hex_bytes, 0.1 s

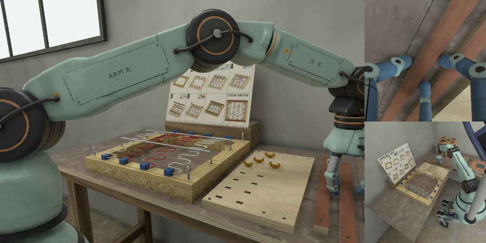R 386 275 522, 0 100 0, -82 0 57, 46, tips 0 -31 147, 27 15 146, -27 16 147. Base. Camera 283, -1 18 98, 100 4 0

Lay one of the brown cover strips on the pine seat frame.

7FB80182A800800800ACC800800800800800800800800800800800800
